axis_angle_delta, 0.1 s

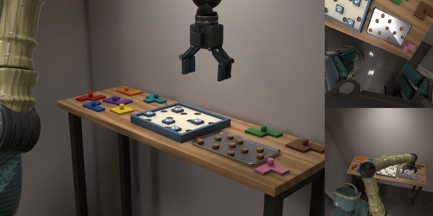R 541 -497 260, 0 0 -100, 0 -100 0, 112. Base. Camera -530 -1276 597, 71 63 -31, 66 -75 -1

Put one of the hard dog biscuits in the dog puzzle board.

position: 0.2 0.1 -0.5; gripper: 7.2
base: 0.0 0.0 0.0
